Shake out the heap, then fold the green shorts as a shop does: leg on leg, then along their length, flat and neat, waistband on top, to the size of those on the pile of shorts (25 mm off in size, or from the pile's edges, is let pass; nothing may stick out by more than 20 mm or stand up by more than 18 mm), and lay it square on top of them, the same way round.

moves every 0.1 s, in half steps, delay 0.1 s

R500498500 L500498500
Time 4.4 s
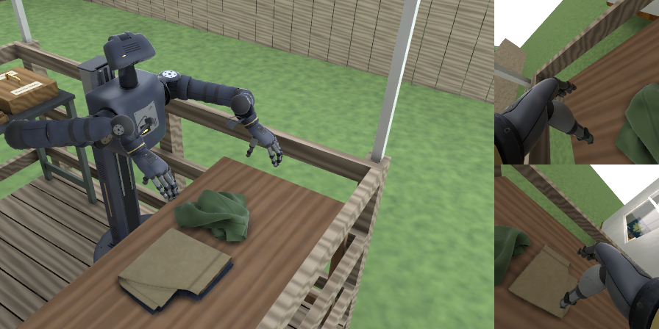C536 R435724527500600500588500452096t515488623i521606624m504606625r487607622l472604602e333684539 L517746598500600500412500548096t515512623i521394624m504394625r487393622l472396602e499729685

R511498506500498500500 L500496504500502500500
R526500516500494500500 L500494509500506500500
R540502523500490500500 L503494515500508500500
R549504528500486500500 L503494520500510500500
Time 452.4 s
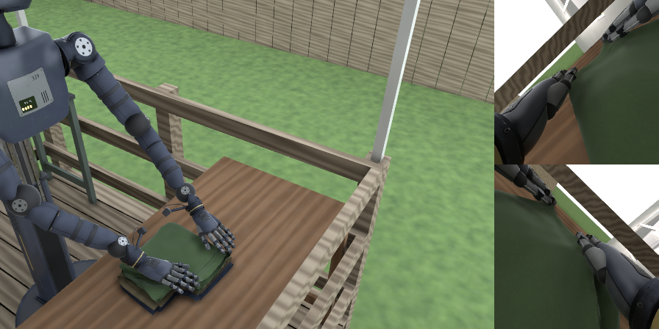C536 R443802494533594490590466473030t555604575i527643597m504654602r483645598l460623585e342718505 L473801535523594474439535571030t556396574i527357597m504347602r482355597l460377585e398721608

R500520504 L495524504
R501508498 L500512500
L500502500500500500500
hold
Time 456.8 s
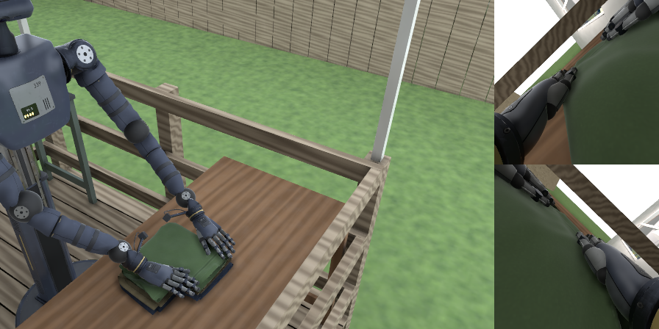C536 R443807494533594490590466473029t555604575i527643597m504653601r483645598l460623585e339725505 L472807536523594474438535570030t556396574i527357597m504347602r482355597l460377585e400726612

hold
R497502501 L499502502
R497504501 L499506502
R498504499 L497508501
R498504499m500500501 L497508501
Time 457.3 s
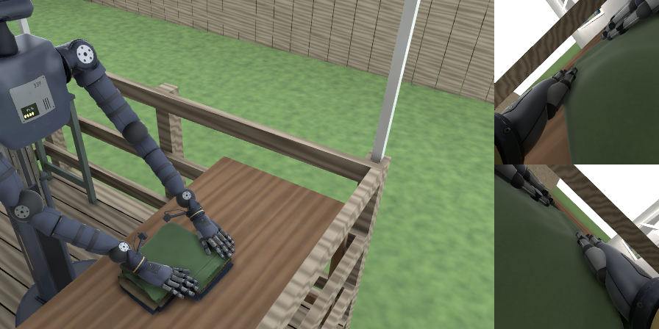C536 R443807494533594490590466473030t555604575i527644596m504653601r483645598l460623585e340725505 L472808536523594474438535570030t556396574i527356596m504346602r482355597l460377585e398727609

L497510501
R498504499m500499502 L499508502
R500506500 L497508501i500503503
Lt499499500i500503504
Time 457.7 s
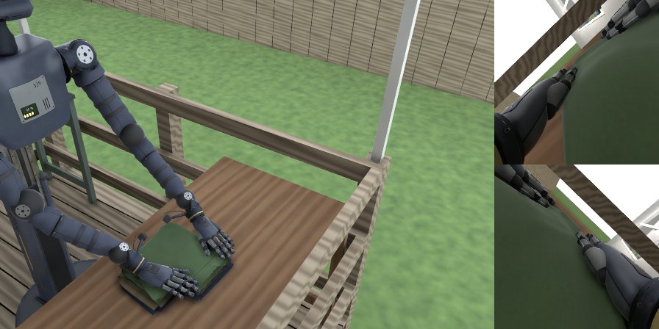C536 R443808494533594490590465473031t555604575i527645595m504654601r483645598l460623585e341724506 L472809536524593473438536570031t556396574i527354594m504346601r482355597l460377585e396727606

R498504499m500499502 L499508502i500504505
R498506499i499497504 L499510502m500502502
R498506499 L499510502i500505507
R498506499t500501500i499496505m500498502 Li500506507
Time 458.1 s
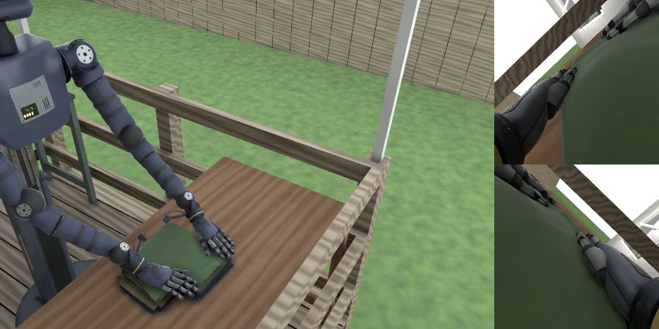C536 R443808494534594490589465473031t555604575i527645595m504655601r483645598l460623585e341724506 L472809536524593473438536570031t555396574i527354594m504346601r482355597l460377585e395728605

R498508499 L499510502i500507508
Ri500495505m501498502 L499512502i501506507
R498508499t501500500i500494506 Lt500500501i501507508m500502502
Rm501497502 L498514504i501508508m500502503
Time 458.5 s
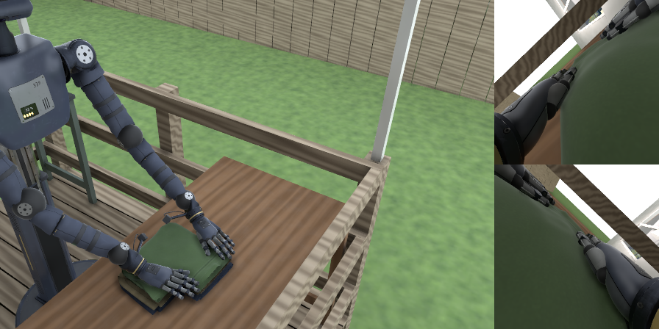C536 R443809494534593490589464473030t555604574i527645595m504654601r483645598l460623585e341724506 L472809536524593472438537570031t555396574i527354594m504346601r482355597l460377585e395728605

R498510499i500494507 Lt501501501i500508509
Rt499500500m501497503 Li500509509m500503503
Rt500500501i499493508 Lt500500501i500509510
L496514503
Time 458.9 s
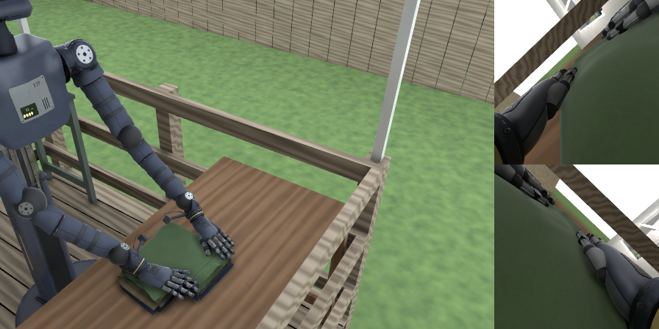C536 R443809494535593490589464473030t556604574i527645595m505654601r483645598l460623585e342724506 L472809536524593472438537569031t556396575i527355595m504346602r482355597l460377585e395728604

Lt501500500i500510510
Rt501499500i499492508m500497504 Lt499500500m501502503
Rt499500500i499492509 Lt501501500i500510511
Lt498499500i500510511
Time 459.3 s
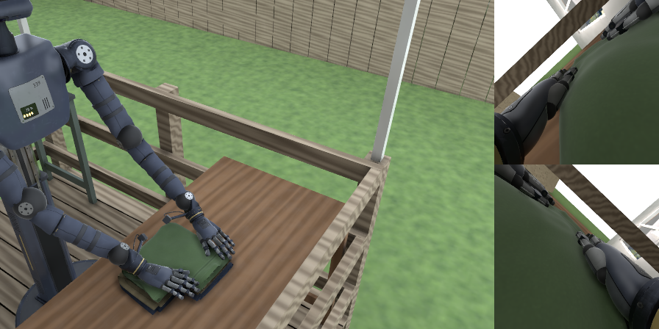C536 R443809494535593490589464473030t556604574i527644595m504653602r483645598l460623585e342724506 L472809535524593472438537569031t556397574i527355595m504346602r482355597l460377585e395728604

Ri499492509 Lt500500501i500511511
Lt500501500i500511511
Lt498500500i500512511
Rt501500500i500491509 Lt500500499
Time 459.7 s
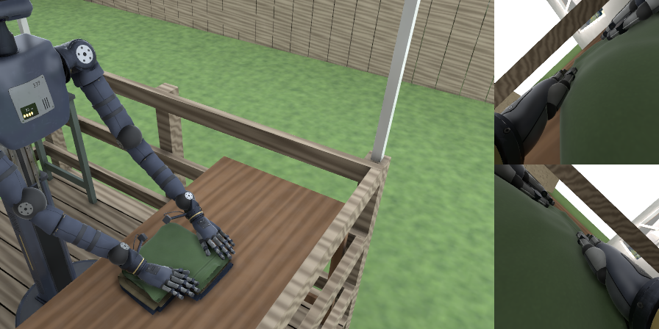C536 R443809494535593490589463473030t555604574i527644596m504653602r483645598l460623585e342724506 L472809535524593472438537569030t555396574i527356596m504347602r482355597l460377585e395728604

Li500512512
Lt501500500
R496508500 L497512505
R496504500 L497506505
R496498498t499500501m501498502 L500500504509500505500m500502502
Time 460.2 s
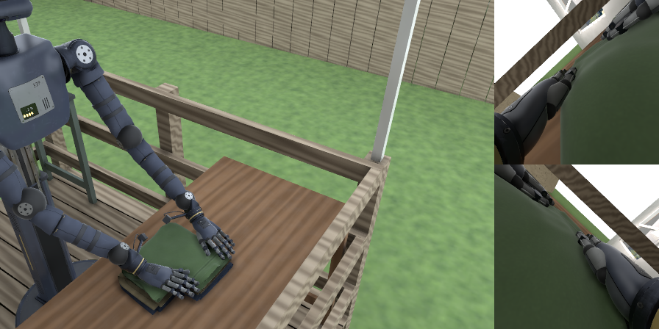C536 R443808494535593490589464472029t556604574i527644597m504653603r483645598l460623585e340725506 L472809535524593472438537569029t555396574i527356597m505347603r482355597l460377585e395728606

R498492499499500506500 L499496502i500511511
R498490499499500506500t500500501i499493507 L501486494505502503500m500501500
R498488499m500501499 L501484489504504502500m500498498
R498488499t499501499i499496504m499502498 L496492503505502503500i501505505e560458524
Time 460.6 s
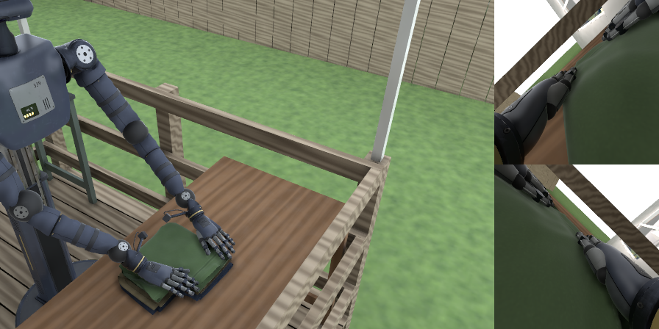C536 R443806494533594490590466473027t556603575i527639601m505651604r483645598l460623585e337726505 L472806535523594474438535571025t556396574i526363604m505349604r482355597l460377585e403724613

R499482497501500503500i500498502 L495490506i501502502m500498498e562452523
R498476499501500503500t501500500i500500499 L499484511505500503500i501501500e556452518
R496472503i500502498m500501499 L498478508i501500500
R494470503t499500500i500505495 L495472506i500498498
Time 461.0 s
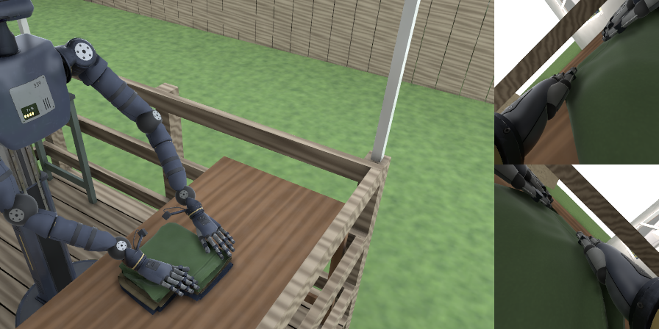C536 R442802494531594490590467472026t556604574i526637603m504653603r483645598l460623585e334726500 L472803536522595476438532572025t556396574i527365606m505347602r482355597l460377585e415714618

R492470503i500505495 L491470504i500493493
R489472503t499500500i500504496 L488470505
R487480504 L487476507i500494494
R484486505 L486482509
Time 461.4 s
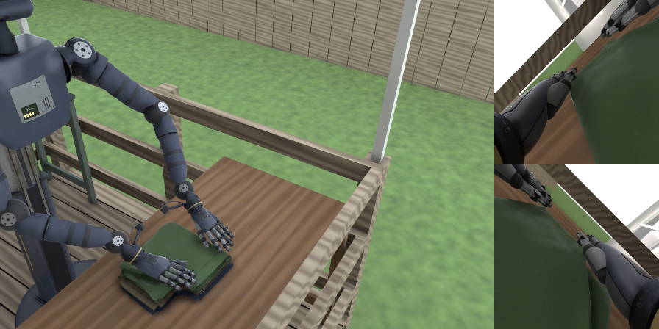C536 R440797495531594490590467473029t555604574i526643597m504654602r483645598l460623585e329727496 L470798537522595477438532572029t556396574i527359599m505347602r482355597l460377585e420708623

R481488506 L484488510
R479492505499500497500 L484490510498500499500
R479494505 L483492511496500498500i500499499
R479494505 L480494512
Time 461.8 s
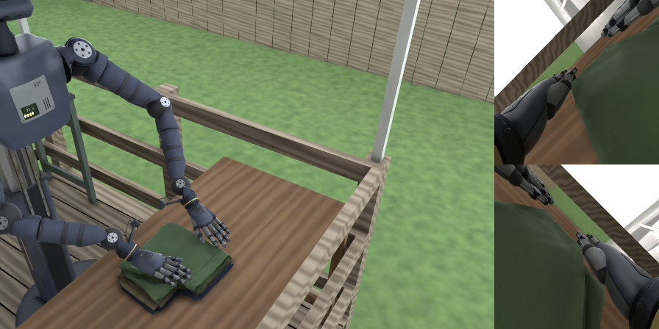C536 R436795496532594490590466473030t555604574i526644597m504654602r483645598l460623585e324729495 L466795539522594476438533571030t556396574i527356597m505347602r482355597l460377585e420708628

R479494505498500499500 L481494510498500499500
R479496505499500497500 L484496510i500499499
R482498504 L484498510
R486498502 L486498509498500499500
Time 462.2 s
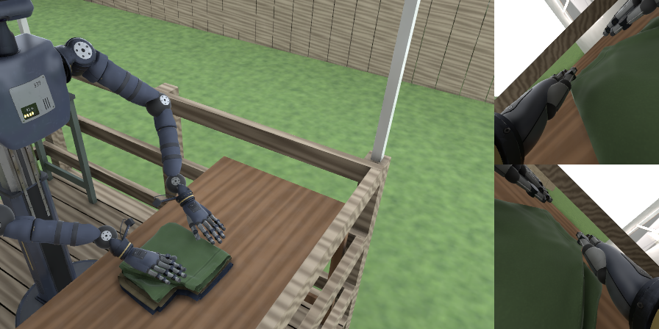C536 R432794497533594489590465473030t555604574i526644597m504654602r483645598l460623585e319731495 L462795542523594475438534571031t556396574i527355595m505347602r482355597l460377585e419708632

R492498503e493500492 L493498505
L497498501
hold
hold
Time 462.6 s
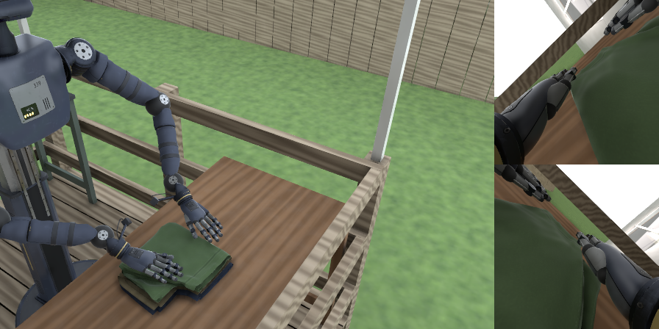C536 R431794497534594489590465473030t555604574i526644597m504654602r483645598l460623585e318731494 L461795543523594474438535571031t556396574i527355595m505347602r482355597l460377585e418708633

hold
hold
hold
L498498499
hold
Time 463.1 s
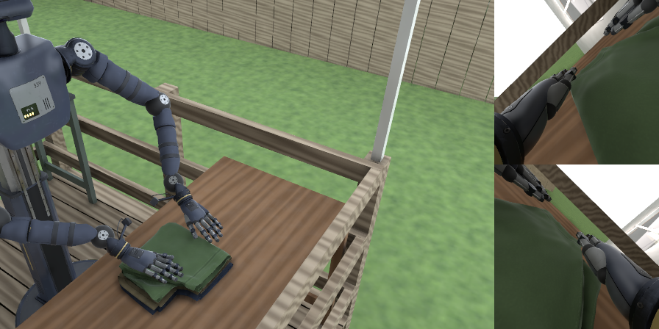C536 R431794497533594489590465473030t555604574i526644597m504654602r483645598l460623585e318731494 L461795542523594474438535571031t556396574i527355595m505347602r482355597l460377585e418708633

hold
hold
R493502501499498497500 L490500497500498500500
R487508502499496497500 L481504493499494497500
R485516503499496497500 L475508487497490496500e489516487
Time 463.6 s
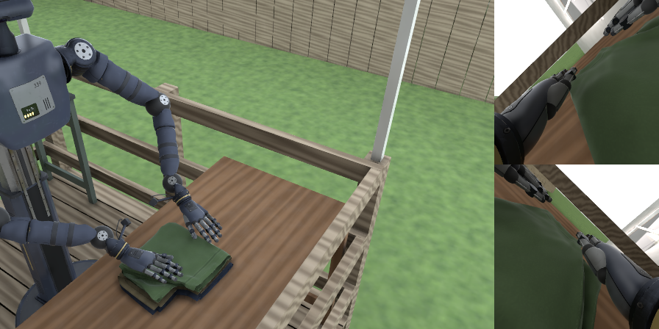C536 R429795498535593489590464474030t555604574i526644597m504654602r483645598l460623585e316731494 L459795542524594474437535569031t556396574i527355595m505347602r482355597l460377585e417710633

R486518502500496496500 L473510486496488498500
R487524504500496496500 L474516489496486498500
R489524503500498496500 L477522492497486496500
R492524503 L484526496497490496500
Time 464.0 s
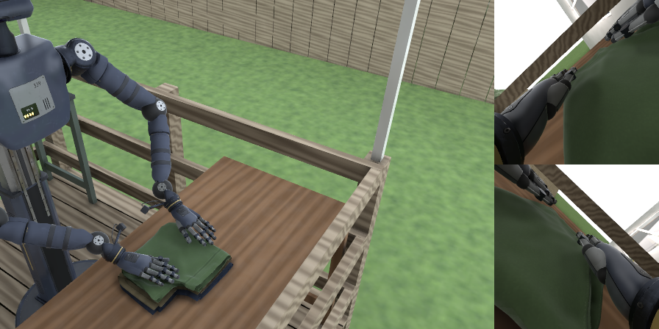C536 R427800498538592490589461477030t555604574i526644597m504654602r483645598l460623585e314733498 L454799539529592475431538562031t556396574i527355595m505347602r482355597l460377585e413714629

R496522503 L489528499
R498520504 L494526499
R497516501 L498520499
R497508501 L497512501
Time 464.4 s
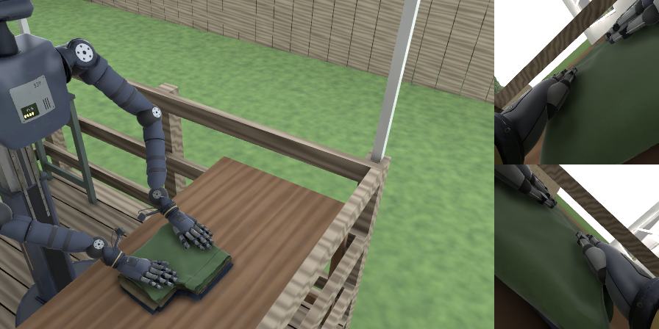C536 R426805499538592490589461476030t555604574i526644597m504654602r483645598l460623585e315734503 L452805539530592475431539560031t556396574i527355595m505347602r482355597l460377585e409718626

hold
R500498500
hold
hold
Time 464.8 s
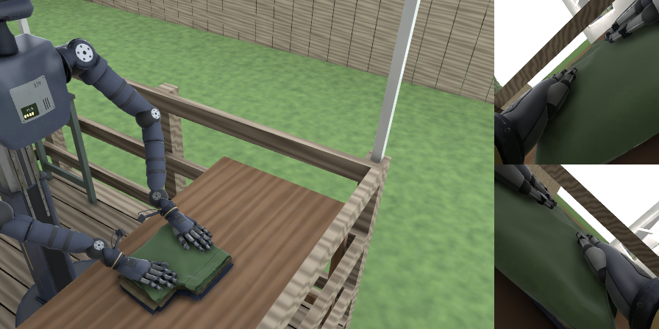C536 R426806499538592490589461476030t555604574i526644597m504654602r483645598l460623585e315734503 L452806539530592475431539560031t556396574i527355595m505347602r482355597l460377585e409719626

R500500500 L500502500
R498506499 L500508500
R497510501 L497510501
R499508502 L499508502
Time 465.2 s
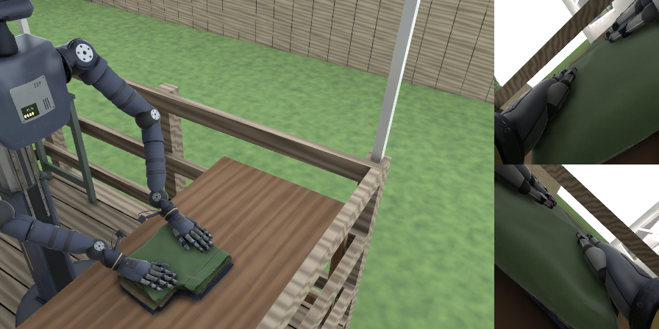C536 R426807499538592490589461477030t555604574i526644597m504654602r483645598l460623585e315734505 L452807539530592474431539560030t556396574i527355595m505347602r482355597l460377585e408719625

R500510500 L500508500
R498510499 L500508500t500500501
Rm500499501 L499508502
R497506501t501500500i500498502 L499508502
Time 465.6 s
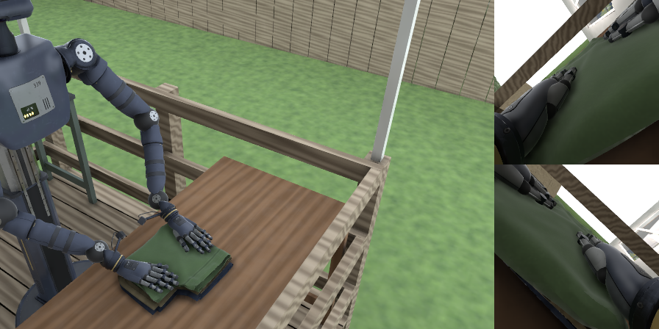C536 R426808499539592490589460477031t555604574i527645595m504655601r483645598l460623585e316734507 L452809539530592474431540560031t556396574i527354595m505346601r482355597l460377585e407720624

R500508500 Li499501501r500501501
R498508499i500497503m500498502 L499508502t501501501
R498508499i501497504 Li500502501m500501501
R498510499i501496504 L501508503i500504503
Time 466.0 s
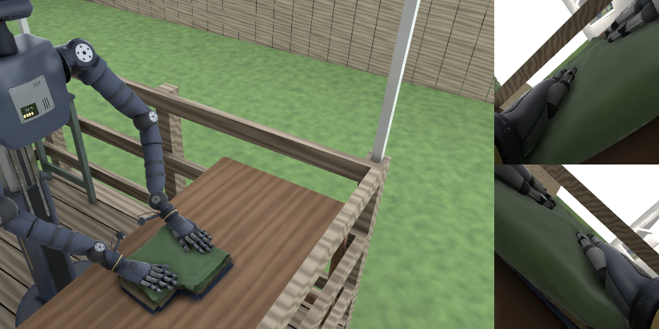C536 R426809499539591490588459476030t556604574i527645595m504654601r483645598l460623585e317735508 L452809539531592474431540560031t556396574i527355595m505346601r482355597l460377585e407720624

Rm500497503 L501510503m500501502
Rt500499501i500496505 L499510502i499504504r500501501
R498510499i500496505 Lt500501502i499504505m499502502
R497512501i500495506
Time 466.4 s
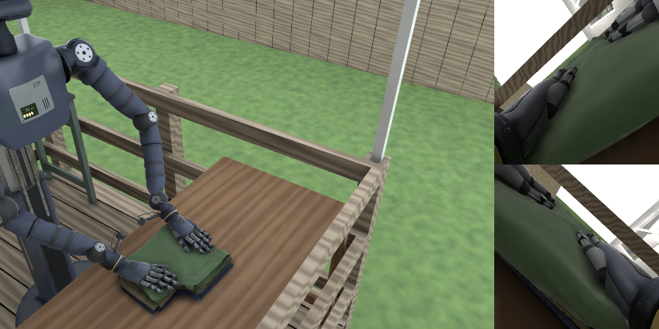C536 R426809499540591490588459476030t555604574i527645595m504654601r483645598l460623585e317735509 L452809539531591473431541560030t556396574i527356595m504346602r482355597l460377585e407721624

hold
Rm500497504 Lt501501502r500501501
Ri501495506
Rt501499502i501494506 Lt500501502i500504505
Ri501494507 Lt499501501m500502502
Lt500501501
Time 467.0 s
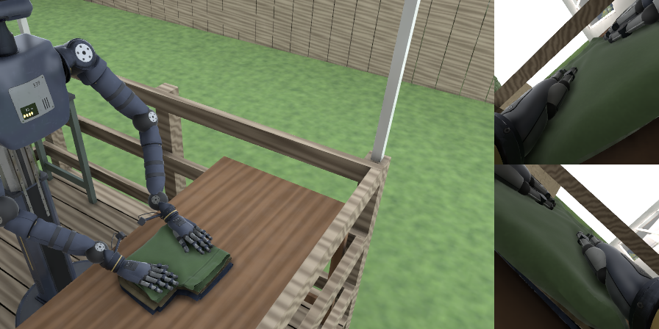C536 R426809499540591490588459476030t556604574i527644596m504654602r483645598l460623585e317735509 L452809539531591473431541560030t556396575i527356596m504346602r482355598l460377585e407721624

Ri500494507
Rt501499501 Lm501501502
R498508499 L498508504
R498500499i501493507m500497504 L498500504
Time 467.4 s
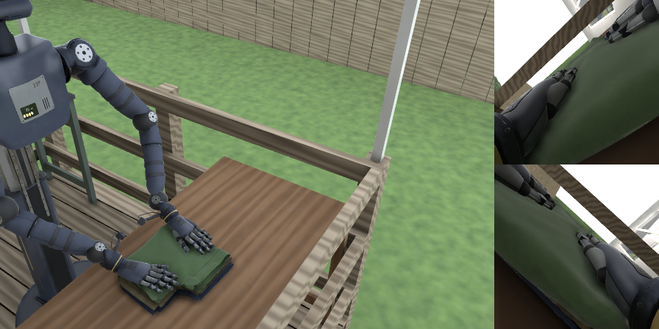C536 R426809499540591490588459476030t556604575i527644596m504654602r483645598l460623585e316735509 L452809539531591473431541560030t556396574i527356596m504346602r482355598l460377585e407721624

R499490497t501499500 L501490503t500501502i499504505
R499482497 L502480501
R497476501t500500499m500499501 L501472503m500501500r500499500
R495470502t499501499i499498502m500502497 L498468504i499501501m500499499
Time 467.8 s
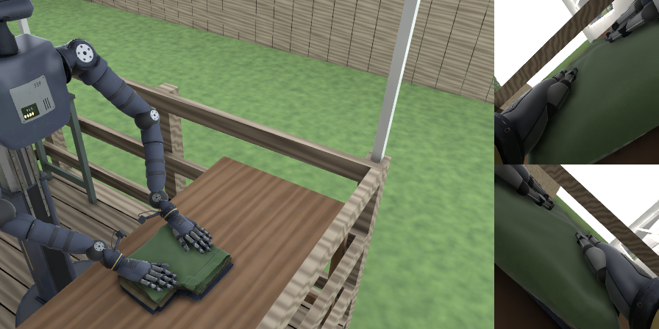C536 R426806499539592490589460476027t556603575i528639601m504651605r483645598l460623585e314734504 L452806539530592474431539560029t556397576i526360601m505348604r482356598l460377585e409719627

R489468503i499501499 L493468505t500499499i500498497
R478472507i499505495 L483472511i501497496r500500499
R466480509i500505495 L473480517i501497496r500499498
R460490511 L466490523t499499499m500499499r500500499e500494527
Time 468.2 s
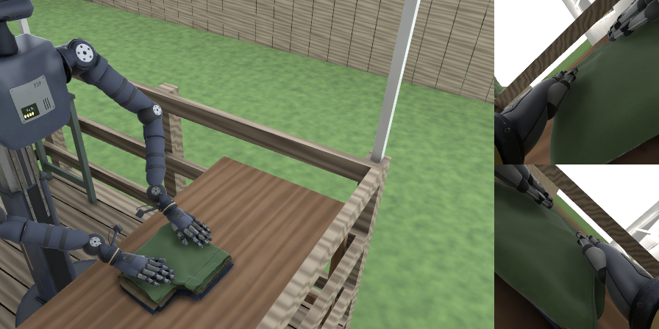C536 R422800500538592490589461476028t555604574i527641599m504653602r483645598l460623585e307734499 L450800541530592475431539560030t556397575i527358598m505346602r482355598l460377585e410717633

R458496512 L465496524t501500499
R458498512 L466498523m500499498r500501501
R461502509 L467502524t500500499
R464508508 L471508521t499500500
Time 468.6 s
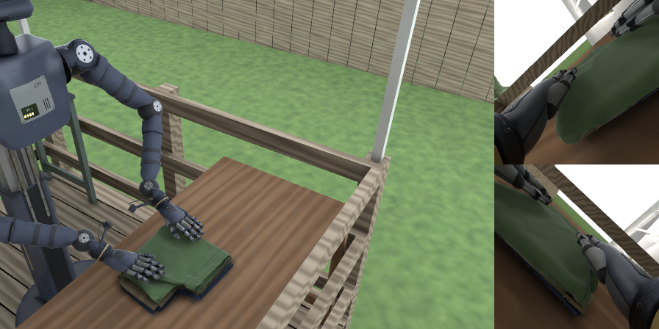C536 R413800502538592490589461477029t555604574i527643597m504653602r483645598l460623585e298735500 L442800546530592475431539560030t557396574i527357597m505346602r482355597l460377585e408716639

R471514508 L478514516m500499498
R484518505 L486520509
R495520502 L494522503
R499520502 L497520501
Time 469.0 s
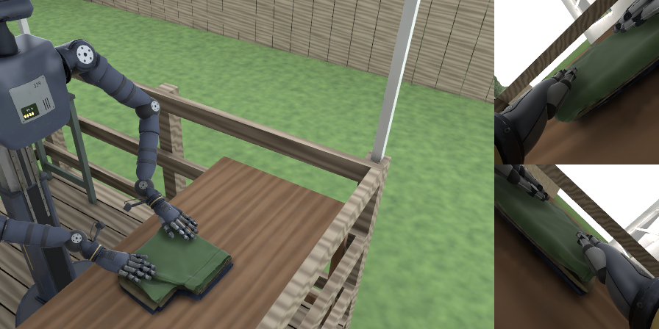C536 R408803503538592490589461476029t555604574i527643597m504653602r483645598l460623585e295736503 L438803549530592474431539560029t555396574i527357597m505349605r482355597l460377585e405718639

R500516500 L500514500m500497497
L500506500m500497496
Lm500498497
R498498499 Lm500499497
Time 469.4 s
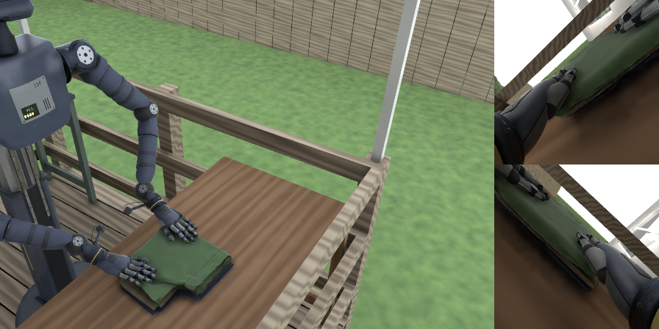C536 R408806504538592490589461476029t555604574i527643597m504653602r483645598l460623585e296736505 L438806549530592474431540560030t555396574i527357596m505346601r482355597l460377585e405719638

Lm499500499
Lm500501501
L500500500
R500502500 L500504500m500501502
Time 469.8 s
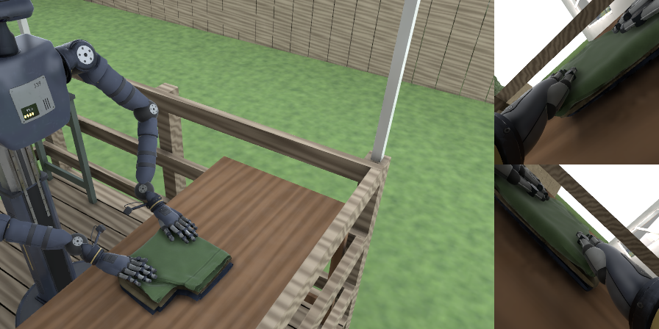C536 R408806504538592490589461476029t555604574i527643597m504653602r483645598l460623585e296736505 L438806549530592474431539560030t555396574i527357596m504346600r482355597l460377585e405719638

R500508500 L499508502
R500510500 L499510502i500500501m500501502
R499510502 L498512499m500502503
R497512501 L498514499
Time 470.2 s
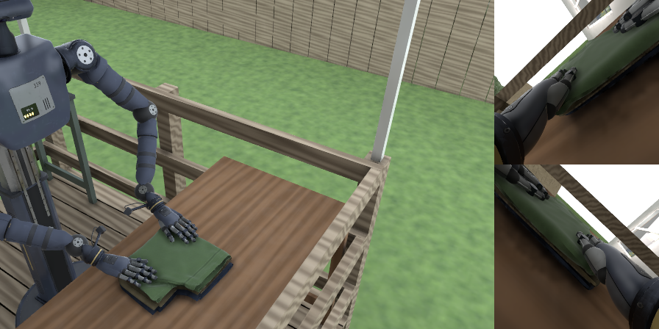C536 R408808504538592490589460477030t555604574i527644597m504654601r483645598l460623584e297737508 L438808550531592474431540560032t555396574i527355595m504344600r482354596l460377585e404720637

R498512499 Lr501501502
L499508502m500504504r501502503
R497510501l500499502 L499510502
Ri500498502m500498503l500498502 Li500502503
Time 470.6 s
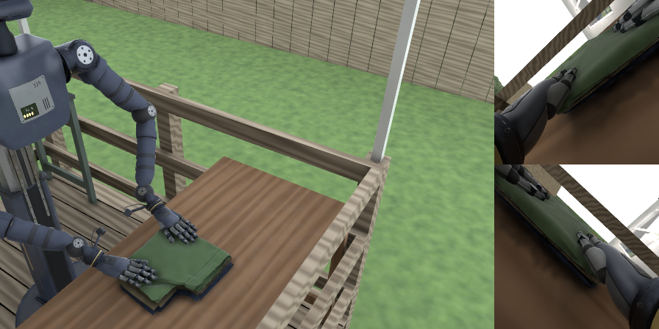C536 R408809503539591490588459477030t555604574i527645595m504655600r483645598l460624584e297737510 L438809550531591473431541560031t555396574i527355595m504345600r482354596l460377585e403721637

R497510501t501500501m500497503l500498503 L499510502m500504504r501502503
Ri500497503m500497504l500497503 L499512502i500504504
R498512499i500497504m500496504 Lm500505505
Rt501499501 L499512502r501500500
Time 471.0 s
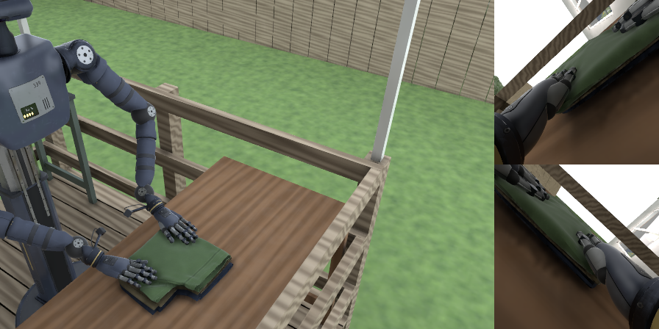C536 R408809504540591490588459477031t556604574i527645595m504655600r483645598l460622586e297737511 L438809549532591473431542559031t555396574i526356596m504345600r482355597l460377585e403721636

Rt500499501i500496505m500496505 L499514502t501501501i500503502m500505505
R498512499m500495505 Li500503502m500505505
Rt500499502 Li501503501m500505506r500500499
Ri500495505m500495505l500501500 Lr500500498
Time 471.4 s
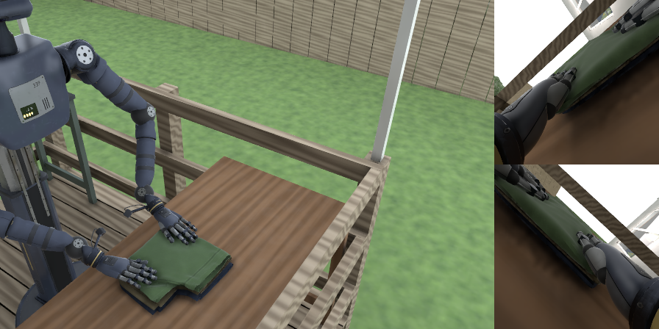C536 R408809504540591490588459477030t555604574i527645595m504654601r483645598l460622586e297737511 L438809549532591472431542559030t555396574i526356597m504346601r483355598l460377585e403721636

R497514501m500495506 Li501502499r500499498
Lt500500501r500500498
Rt501499501i500495505l501500500 Lt499500501i500504503r500500498
Ri500495506 Lt498500501m500506507r500499497
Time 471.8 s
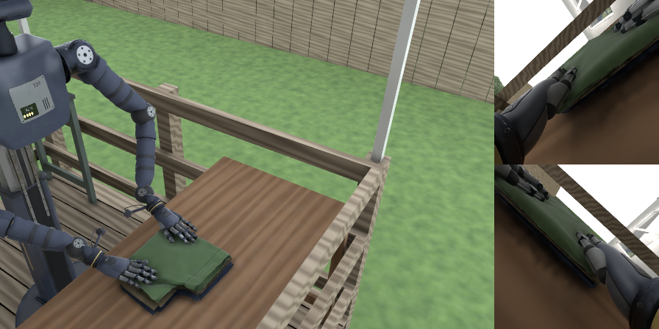C536 R408809504540591490588458476030t556604575i527644595m504654601r483645597l460623586e297737511 L438809549532591473431542559030t556396574i527356593m504346601r483356599l460377585e403721636

R498510499m500494506 L499510502r500498496
R498502499r499500500 L499502502i501503504r500496493
R500492500i500495506m500494506 L500492500t499500501i501503505r500496493
R500484500 L501482498t498500501i501503505r499495491
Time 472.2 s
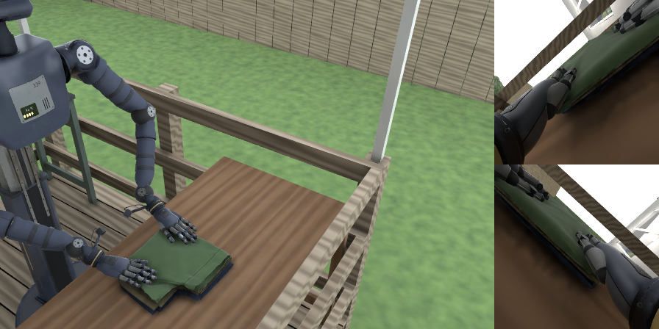C536 R408808504540591490588459476029t556603575i527643598m504652603r483645597l460623585e296737509 L438808549532591473431541560029t554396575i527357595m504347602r483355598l460377585e403721637

R498474499m500497504 L498472499i500504506m501505505r499497494
R493466501t499501499i500498501 L492466503t501500500m501503503r499499498
R486464506i500501498m500502499 L486464509t503500499i500499500m501501501r500501500
R472474510i500504496m500504496 L476474515i500496496m500497497
